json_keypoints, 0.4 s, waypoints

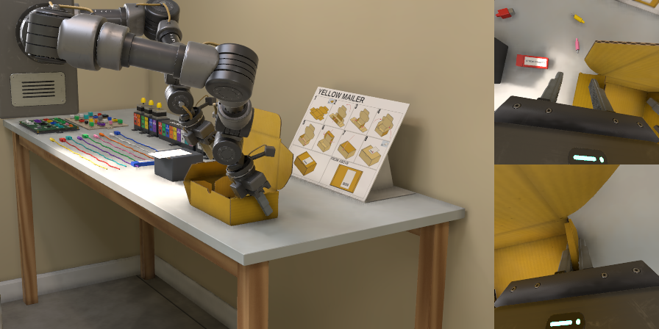R 591 -185 28, 52 8 -85, 16 -99 1, 9. L 553 76 114, 54 10 -84, 18 -98 0, 50. Base. Camera -181 -1917 595, 37 90 -23, 92 -38 1
{"right": {"points": [527.9, -194.3, 129.9, 588.3, -170.5, 27.9, 592.9, -198.9, 28.0]}, "left": {"points": [488.2, 64.6, 214.3, 559.1, 41.6, 113.9, 546.8, 110.6, 113.9]}, "base": [0.0, 0.0, 0.000]}

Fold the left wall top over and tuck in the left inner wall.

{"right": {"points": [528.4, -194.1, 128.7, 589.4, -174.9, 26.7, 592.6, -194.7, 26.9]}, "left": {"points": [498.3, 6.6, 191.3, 569.1, -18.2, 90.8, 556.4, 53.8, 90.6]}, "base": [0.1, 0.0, 0.000]}
